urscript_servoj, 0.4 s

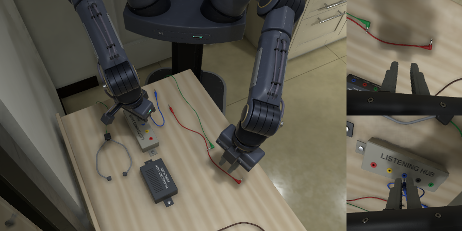R joints 2 64 25 64 -36 72 -122, 567 -77 866, -17 9 -98, -46 -89 -1, 7. L joints 6 71 14 35 -23 73 -33, 693 189 875, 5 -19 -98, 61 78 -12, 20. Torso joints 523. Camera 1097 97 1667, -57 -8 -82, -14 99 0
servoj([0.0270, 1.1197, 0.4293, 1.1183, -0.6295, 1.2576, -2.1242]) # right
rq_move(240) # right
servoj([0.1020, 1.2379, 0.2446, 0.6058, -0.4081, 1.2748, -0.5740]) # left
rq_move(208) # left
set_torso([0.523])

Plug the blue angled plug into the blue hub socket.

rq_move(255) # right
servoj([0.0914, 1.2760, 0.1601, 0.5883, -0.5044, 1.1491, -0.5871]) # left
